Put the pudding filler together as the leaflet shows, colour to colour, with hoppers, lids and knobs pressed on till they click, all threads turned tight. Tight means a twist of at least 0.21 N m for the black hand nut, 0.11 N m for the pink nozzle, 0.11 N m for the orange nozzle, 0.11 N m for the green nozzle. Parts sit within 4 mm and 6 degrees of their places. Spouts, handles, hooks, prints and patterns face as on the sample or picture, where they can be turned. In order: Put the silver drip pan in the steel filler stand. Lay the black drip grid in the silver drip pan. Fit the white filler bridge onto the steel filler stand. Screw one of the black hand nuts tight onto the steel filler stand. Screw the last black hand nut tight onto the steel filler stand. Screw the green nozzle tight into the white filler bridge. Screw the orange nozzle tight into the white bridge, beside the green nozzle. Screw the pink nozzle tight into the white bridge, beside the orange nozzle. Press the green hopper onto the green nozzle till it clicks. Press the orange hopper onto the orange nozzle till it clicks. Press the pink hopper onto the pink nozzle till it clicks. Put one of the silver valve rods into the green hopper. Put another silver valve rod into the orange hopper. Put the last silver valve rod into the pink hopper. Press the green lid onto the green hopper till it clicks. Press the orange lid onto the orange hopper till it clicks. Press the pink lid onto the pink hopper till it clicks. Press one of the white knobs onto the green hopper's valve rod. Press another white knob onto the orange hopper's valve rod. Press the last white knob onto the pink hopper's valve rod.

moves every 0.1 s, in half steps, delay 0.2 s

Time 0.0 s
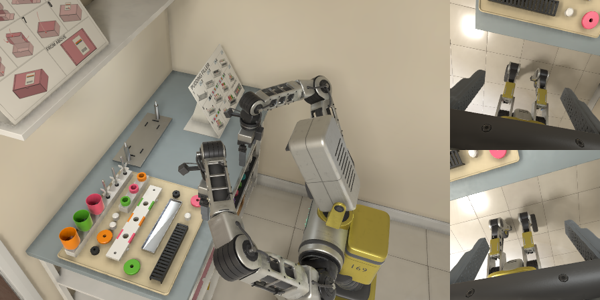C545 R523739483500600500534500594110e583697521 L494736425501600500534499594110e510694356

hold
R500496500 L500496500
R500484500e500484500 L500484500e500484500
R500466500e500466500 L500466500e500466500
R500454500e500456500 L500454500e500456500
R500448500e499454498 L500448500e501454502
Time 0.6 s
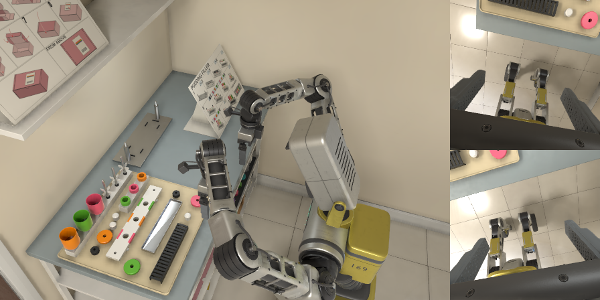C545 R523736483500600500534500594110e583696521 L494733425501600500534499594110e510693356

R500450500e499454498 L500450500e501456502
R500456500e500458500 L500456500e500458500
R500460500e500460500 L500462500e500458500
R500460500e500460500 L500460500e500458500
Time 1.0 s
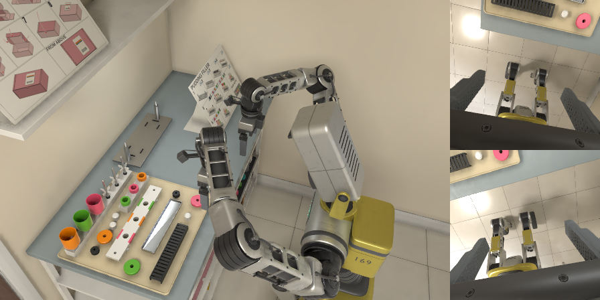C545 R523724483500600500534500594110e583683521 L494721425500600500534499594110e510681356

R500462500e500460500 L500460500e500460500
R500470500e501462502 L500470500e497462499
R500486500e502476504 L500486500e497476497
hold
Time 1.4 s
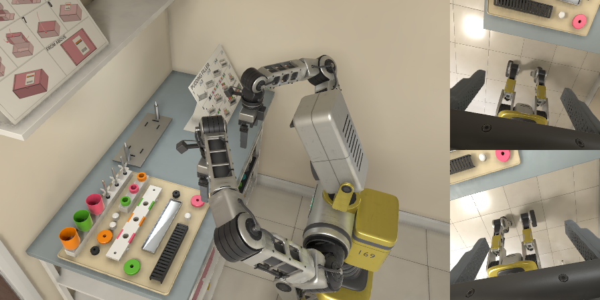C545 R523716483500600500534500594110e583675521 L494713425500600500534499594110e510672356

hold
hold
hold
hold
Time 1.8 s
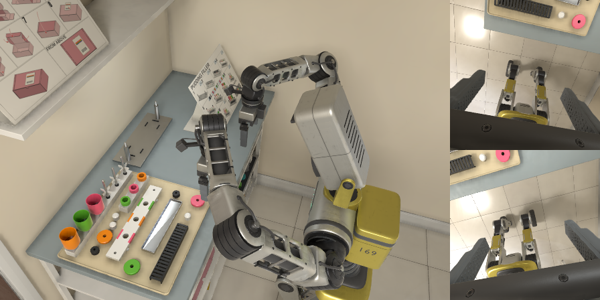C545 R523716483500600500534500594110e583674521 L494713425501600500534499594110e509671355

hold
L499500503
L495502504503502501500
L493504505507504501500
L492504506508506503500
L489504509510506504500
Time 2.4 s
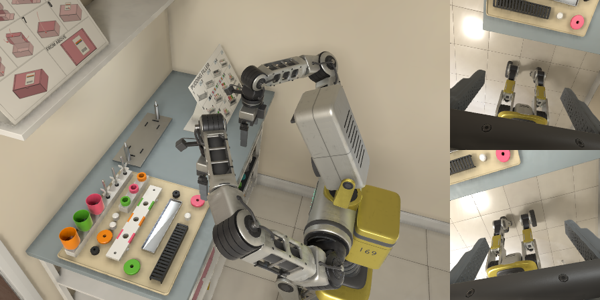C545 R523715483500600500534500594110e583674521 L494713426500600503536497593110e509672355

L486506512513508505500
L485506515514508507500
L483504516516510508500
L482504518519512509500
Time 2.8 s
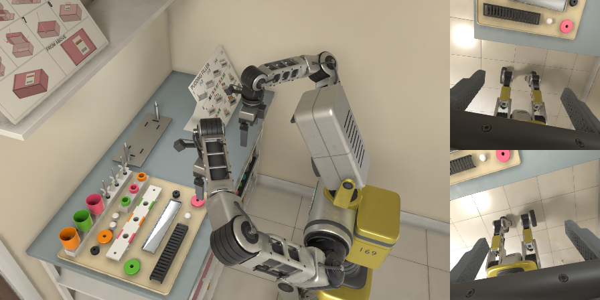C545 R523715483500600500534500594110e583674521 L491714428497599510540492591110e508673353

L480504519519514509500
L476502521522514512500
L475498523523514514500
L475496523524516516500
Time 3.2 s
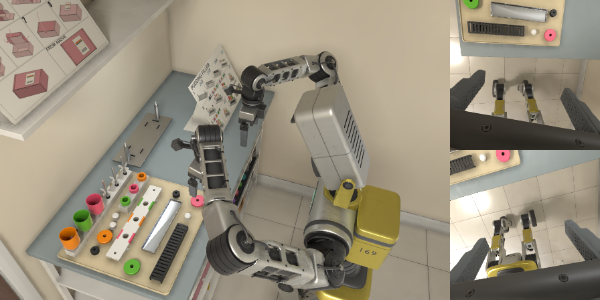C545 R523715483500600500534500594110e583674521 L486715432490596527551481584110e506677348

L475492523527516519500
L472488522530518520500
L472482522530518525500
L474478521531518528500
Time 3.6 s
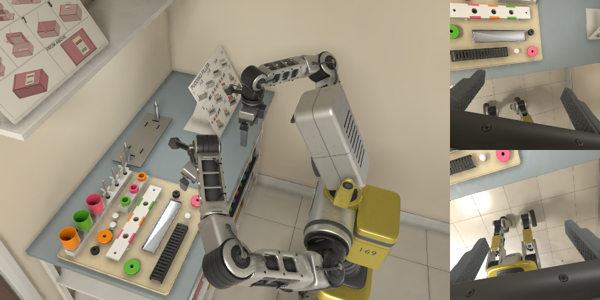C545 R523715483500600500534500594110e583674521 L481714437483588545562474574110e504681344

L475470519532520530500
L476466514533520532500e494540464
L479458511534520536500e495544461
L483452507536518541500
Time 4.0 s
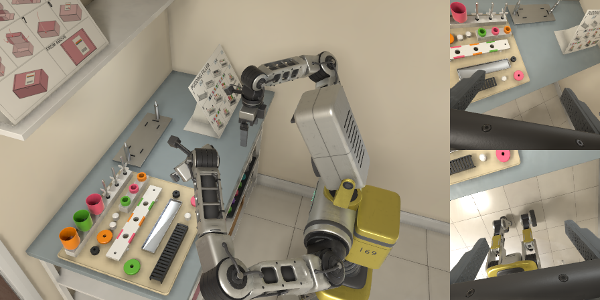C545 R523715483500600500534500594110e583674521 L475707441473567569579475555110e503689335

L487446501536518546500
L495440493535518548500
L501434487534516551500
L511432478534516555500
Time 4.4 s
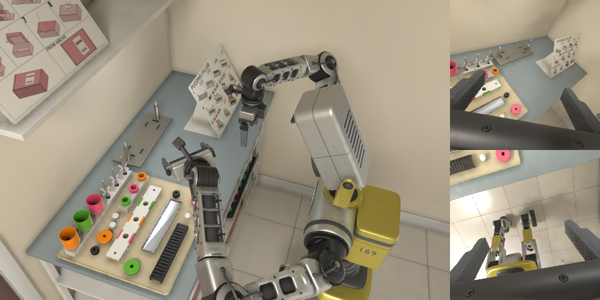C545 R523715483500600500534500594110e583674521 L472696442467535587592492538110e504698326

L520430470533514560500
L531428459535512564500
L545430451534510566500
L556434442533508571500
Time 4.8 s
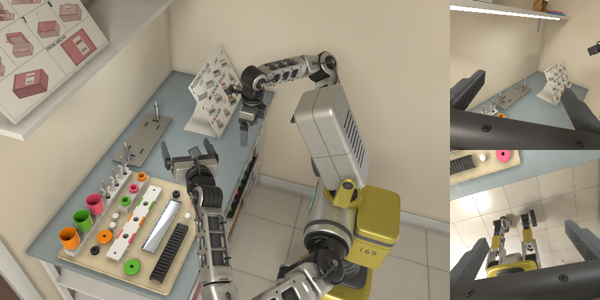C545 R523715483500600500534500594110e583674521 L475682436468502595593520531110e506704319

L570440432531506576500
L582452421527504577500
L589468416522500575500
L583486418515496567500
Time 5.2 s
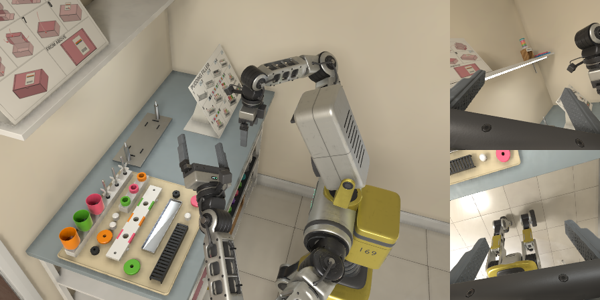C545 R523715483500600500534500594110e583674521 L491668420485462591567564537110e517715306

L565504428503490555500
L544518439493484540500
Re500500500 L522528448483478527500e592504462
L501532454478472515500e598490470
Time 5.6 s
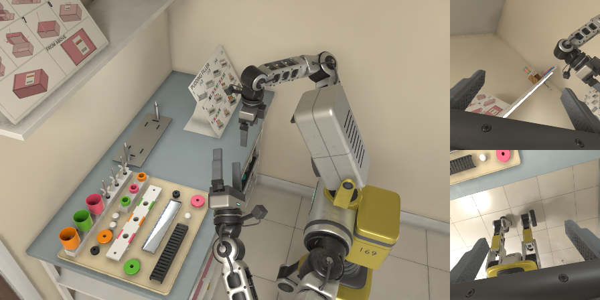C545 R523715483500600500534500594110e583674521 L505667406497455589535583543110e530719297

L485536459473464507500e603478477
L476536458470458506500e602474486
L464538461467454509500e595462495
L454536467467452514500e571460503
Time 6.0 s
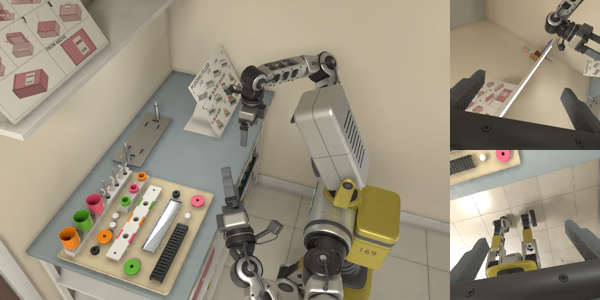C545 R523715483500600500534500594110e583674521 L504675394476473593515594531110e557716289

L443528476467454524500e540456507
L435516484468458539500e507462506
L429506490470464549500
L430494498474470558500
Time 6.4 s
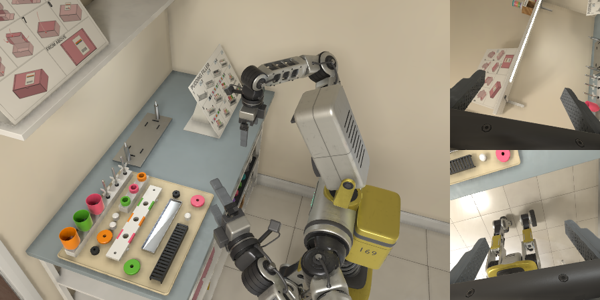C545 R523715483500600500534500594110e583674521 L494681389450488586494599511110e567709290

L434488503479472565500
L442482507484474571500e428510504
L451480507489476574500e424522505
L463482504494476574500e424534510
